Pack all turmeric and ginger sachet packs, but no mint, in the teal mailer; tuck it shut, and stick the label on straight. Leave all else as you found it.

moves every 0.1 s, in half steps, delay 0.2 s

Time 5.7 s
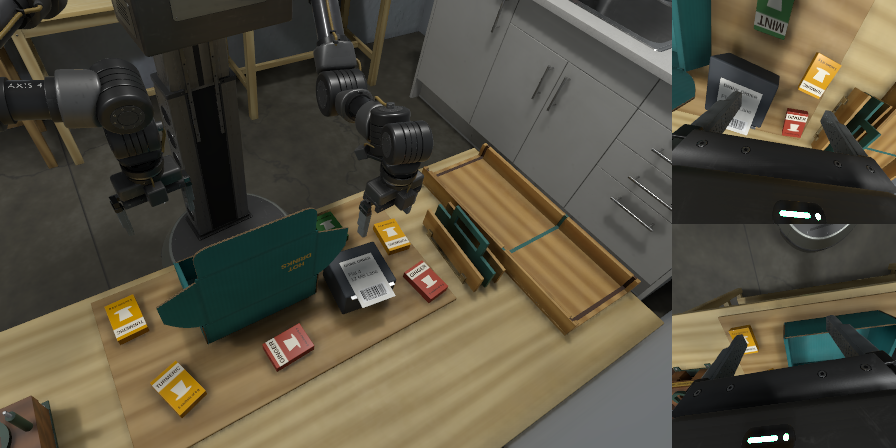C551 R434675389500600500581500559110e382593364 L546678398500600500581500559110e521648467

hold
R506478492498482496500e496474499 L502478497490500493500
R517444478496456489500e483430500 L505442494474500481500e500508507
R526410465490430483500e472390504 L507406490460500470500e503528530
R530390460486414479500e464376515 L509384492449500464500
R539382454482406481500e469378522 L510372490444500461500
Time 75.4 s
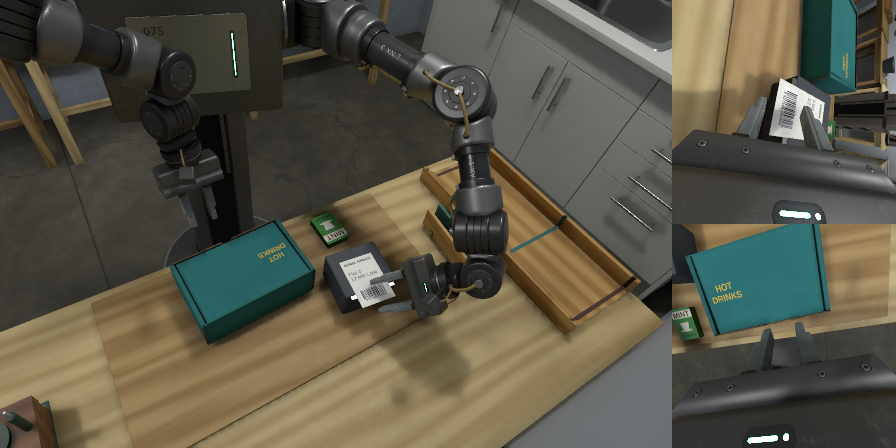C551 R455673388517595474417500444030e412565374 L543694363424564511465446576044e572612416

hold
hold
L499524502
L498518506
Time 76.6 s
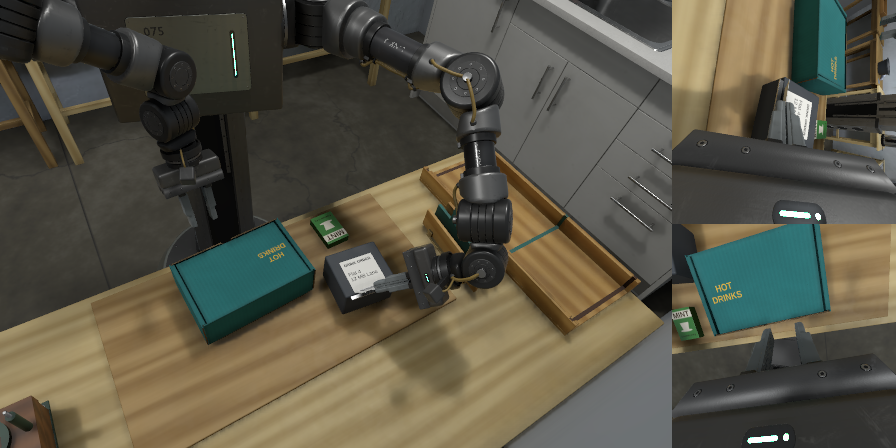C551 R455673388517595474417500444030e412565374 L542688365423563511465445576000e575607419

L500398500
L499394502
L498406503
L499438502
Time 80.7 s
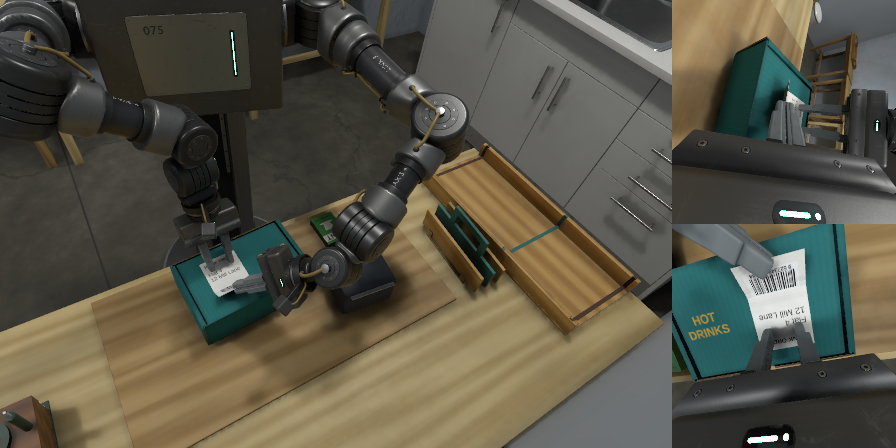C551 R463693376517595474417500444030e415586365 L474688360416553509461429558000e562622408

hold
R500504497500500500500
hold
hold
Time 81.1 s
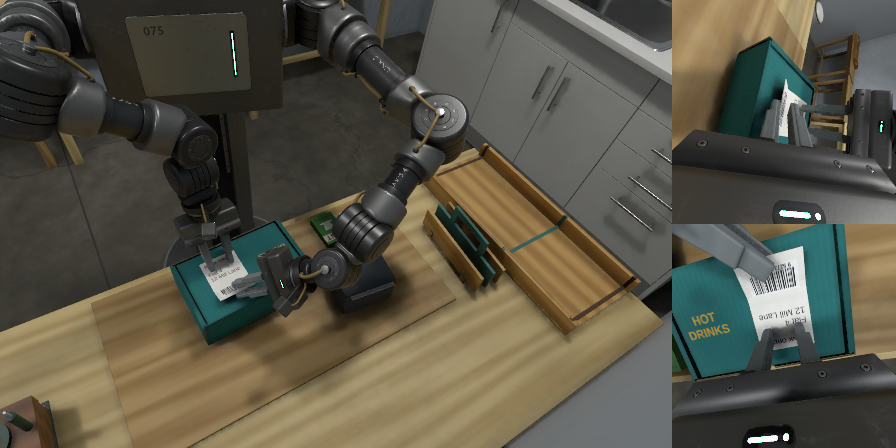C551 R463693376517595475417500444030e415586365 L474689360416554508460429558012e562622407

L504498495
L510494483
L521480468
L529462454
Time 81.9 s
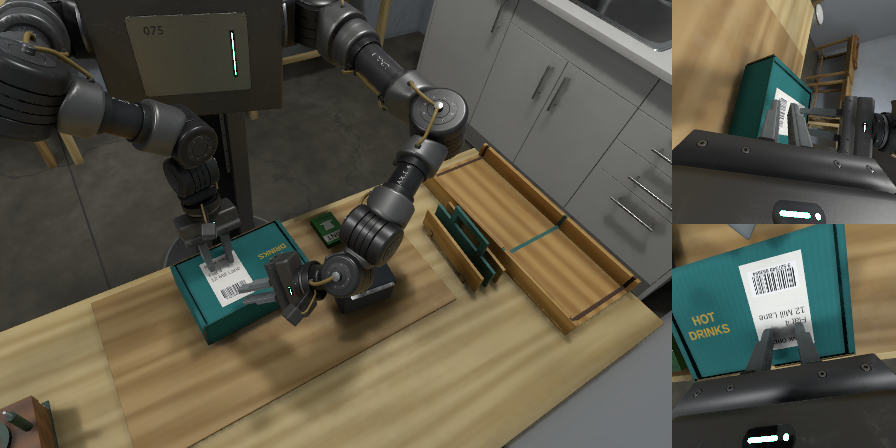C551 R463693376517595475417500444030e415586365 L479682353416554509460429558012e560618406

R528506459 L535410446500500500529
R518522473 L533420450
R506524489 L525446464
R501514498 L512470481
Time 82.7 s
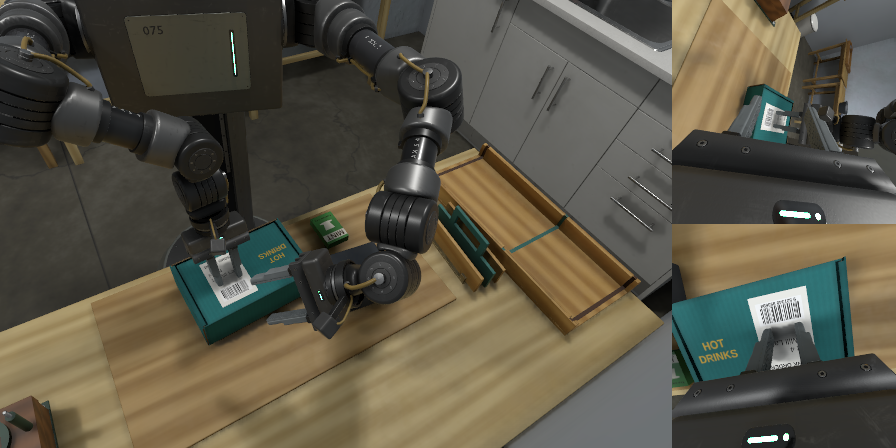C551 R469693367517595474417500444030e414587364 L490657337416554509460429558060e553603402

R516478479
R524488465
R524506465
R515522476
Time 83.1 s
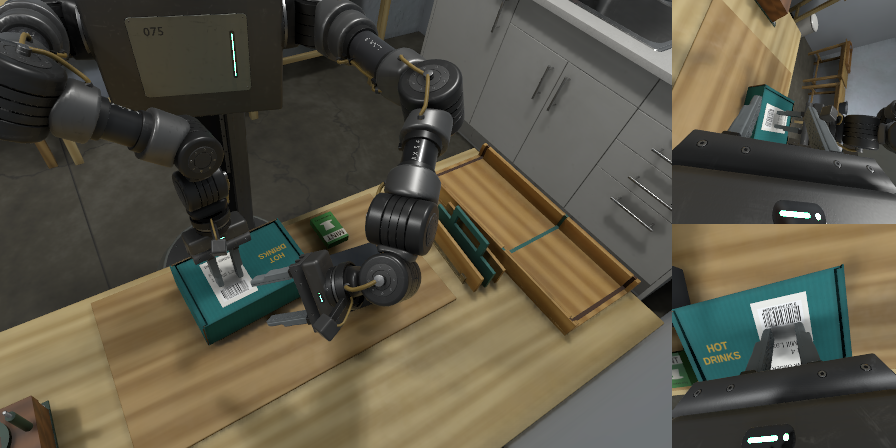C551 R470690366517595475417500444030e414585365 L490657337416554509460429558060e553603402

R506522492
R500514500
hold
hold
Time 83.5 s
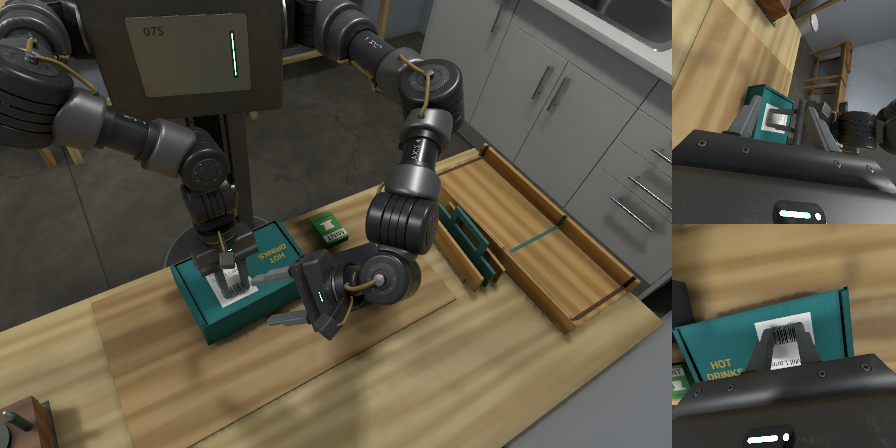C551 R473692361517595475417500444030e415588365 L490657337416554509460429558060e553603402

R495500506
R490486513
R481478528 L500500500
R467480548
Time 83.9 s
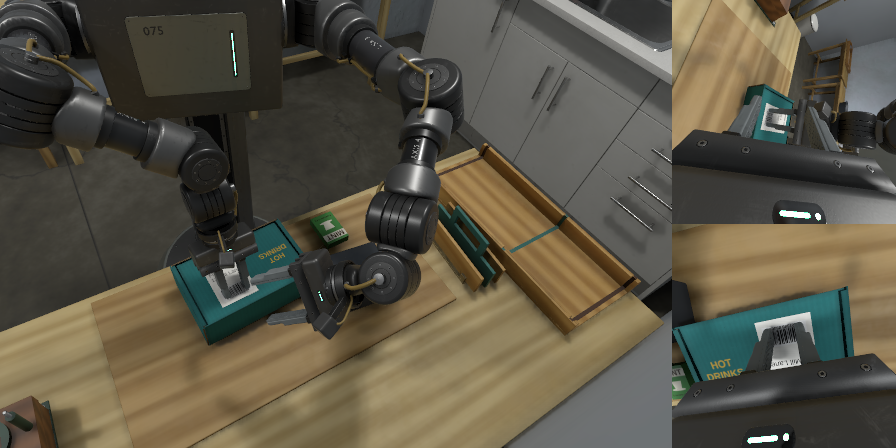C551 R473692361518595474417500444030e415588365 L490657337416554508460429558060e553603402

R459494562
R456504565e504488505
R466512549
R480522527
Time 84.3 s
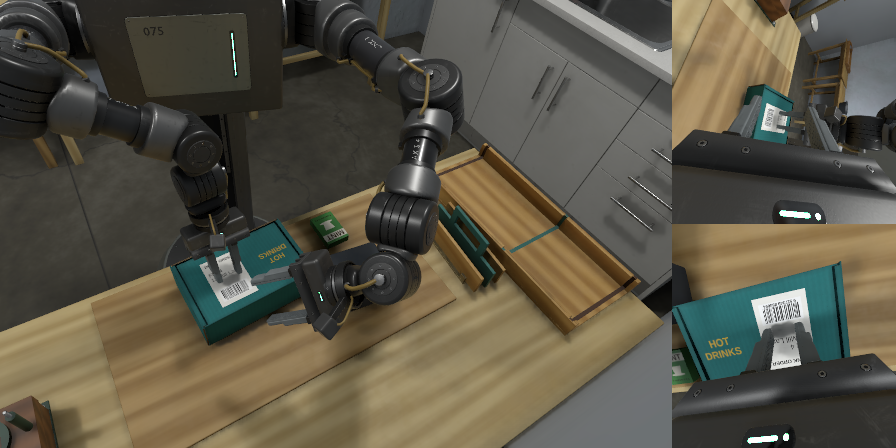C551 R468689369518595474417500444030e413584365 L490657337416554509460429558060e553603402

R493524510
R499516502
R500490500
R499462502
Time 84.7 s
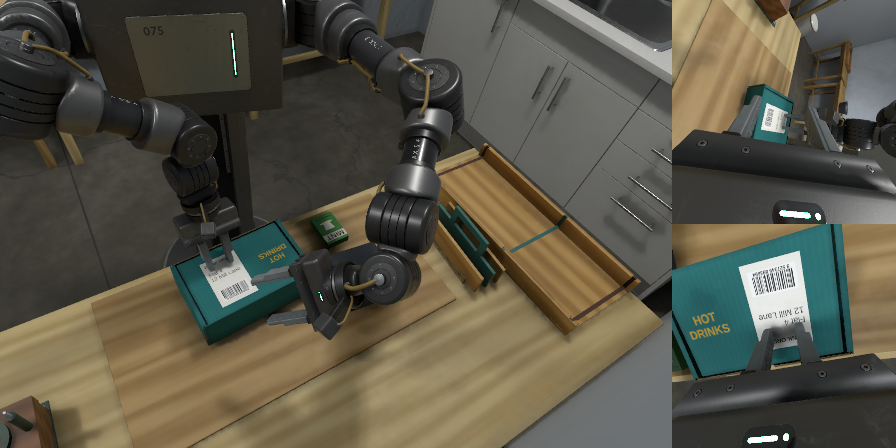C551 R463693376517595474417500444030e415586365 L490657337416554509460429558060e553603402

R495426506500500500517
R487402520e474410528
R479390532500500500536e467398538
R473384540
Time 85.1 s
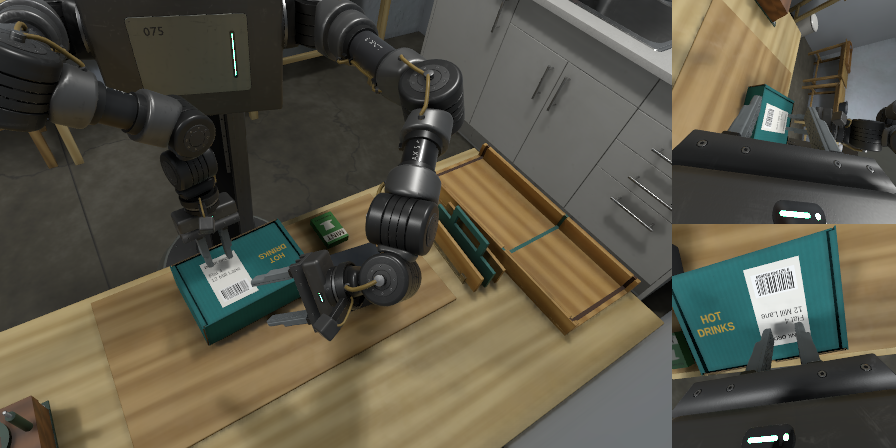C551 R463686376517595475417500444030e413580366 L490657337416554509460429558060e553603402

R473388540500500500527
R476400535
R484428525
R490464513
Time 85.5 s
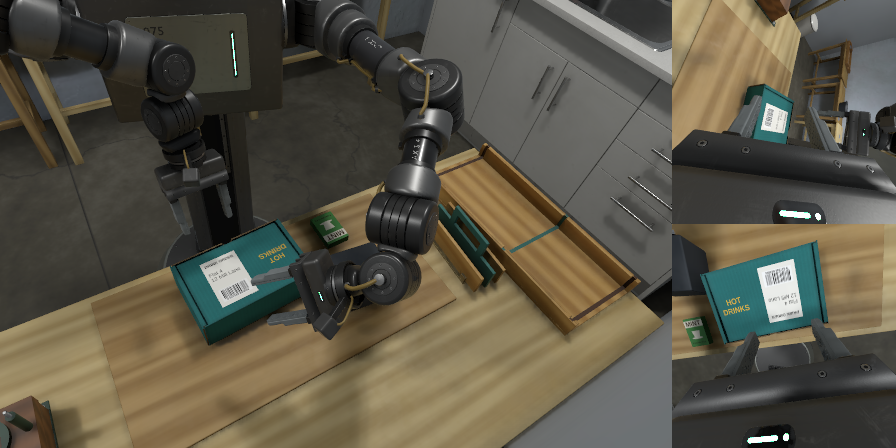C551 R458664383518595474417500444080e406561374 L490657337416554509460429558060e553603402

hold
hold
hold
hold
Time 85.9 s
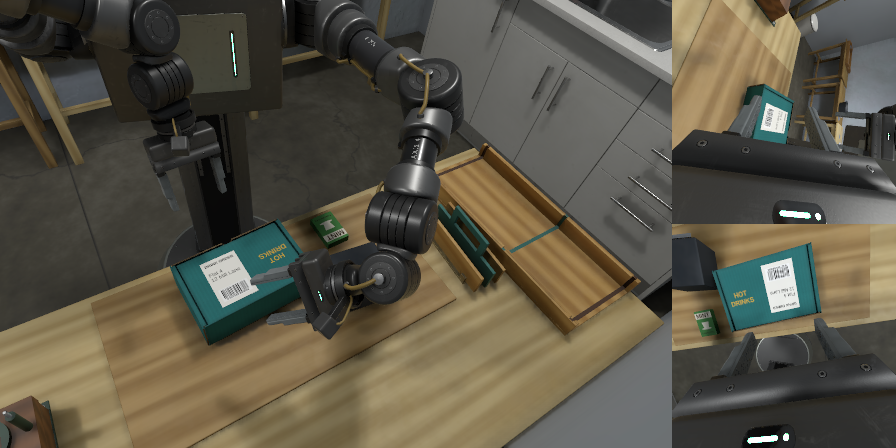C551 R456655386518595474417500444080e401553378 L490657337416554509460429558060e553603402

hold
hold
hold
hold
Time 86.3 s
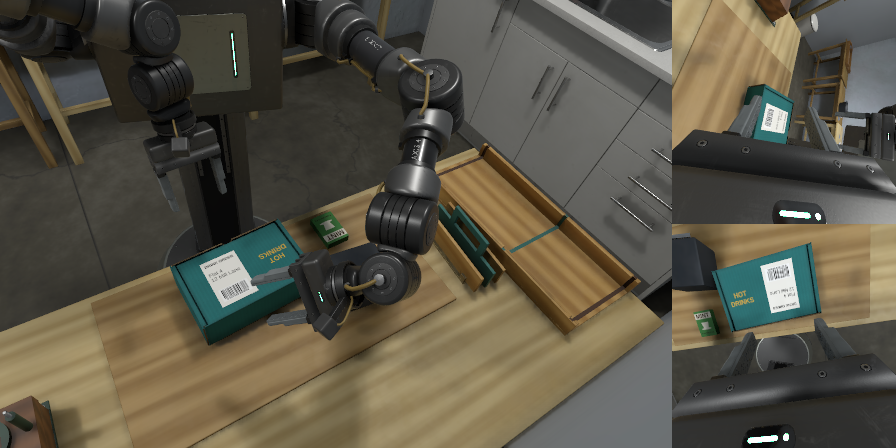C551 R456655386518595474417500444080e401553378 L490657337416554509460429558060e553603402

hold
hold
hold
hold
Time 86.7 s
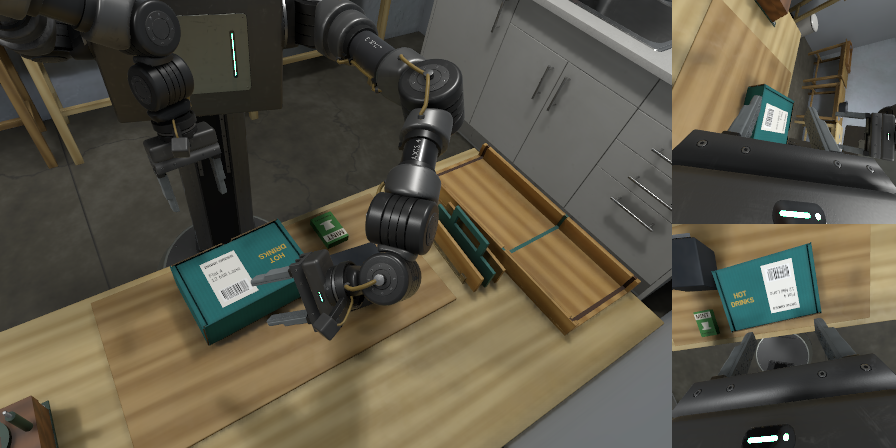C551 R456655386518595474417500444080e401553378 L490657337416554509460429558060e553603402

hold
hold
hold
hold
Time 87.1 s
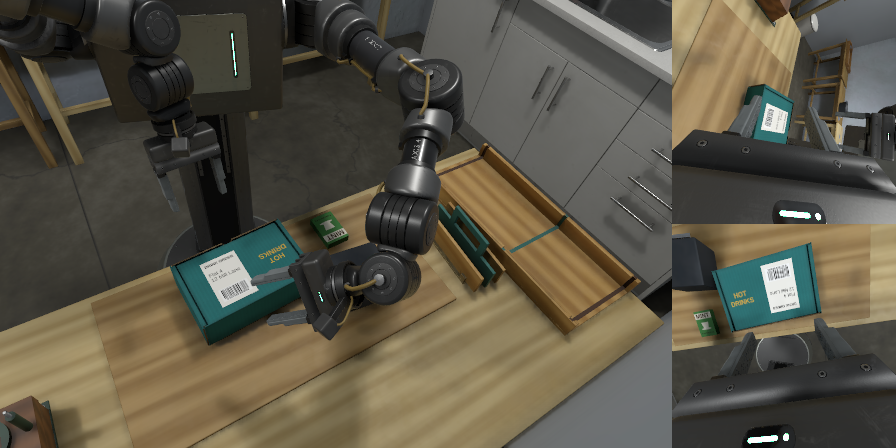C551 R456655386518595474417500444080e401553378 L490657337416554509460429558060e553603402

done
